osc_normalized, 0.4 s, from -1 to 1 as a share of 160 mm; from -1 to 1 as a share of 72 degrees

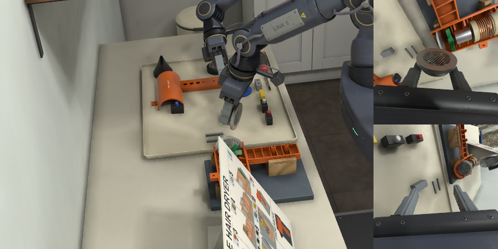R 486 -190 869, -6 81 -58, 15 58 80, 68. L 499 54 930, 25 -13 -96, 47 88 0, 53. Base. Camera 617 1322 1810, -1 -81 -58, -99 7 -9

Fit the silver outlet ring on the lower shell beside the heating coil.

[-0.070, -0.129, -0.079, -0.183, 0.028, -0.137, -0.23, 0.010, 0.148, -0.005, 0.001, 0.013, 0.226, 0.11, 0.000, 0.000, 0.000]
